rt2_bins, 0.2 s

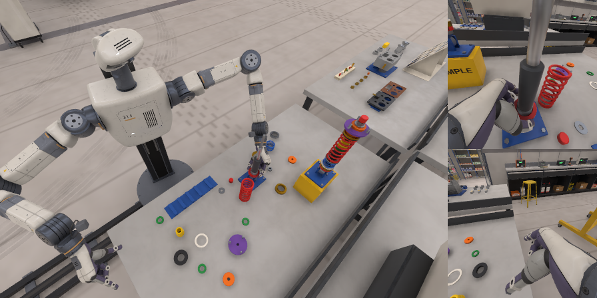R 594 -272 196, 20 57 -80, 94 -34 0, 72, tips 15 -12 123, 15 106 124, 6 43 74, -10 40 66, -21 39 60. L 478 396 83, 16 -62 -77, -97 -24 0, 34, tips 17 -14 125, 16 -80 125, 6 -45 63, -10 -43 56, -22 -42 51. Base. Camera 852 -33 987, -51 32 -80, 51 86 3

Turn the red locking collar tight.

0 128 128 128 128 128 128 64 128 128 128 128 128 128 128 128 128 128 128 128 128 128 128 129 127 128 128 128 109 206 128 128 128 128 128 128 128 128 128 128 128 128 128 128 128 128 128 128
